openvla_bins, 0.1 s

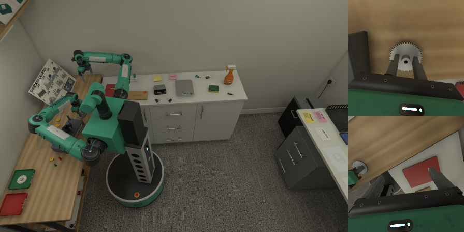R -745 -344 1780, 0 61 79, 28 -76 59, 110. L -797 -24 1776, 0 61 79, 20 -78 60, 32. Base. Camera 1406, 0 -61 -79

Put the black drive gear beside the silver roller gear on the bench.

128 128 128 128 128 128 255 128 123 122 128 128 128 75 128 128 128
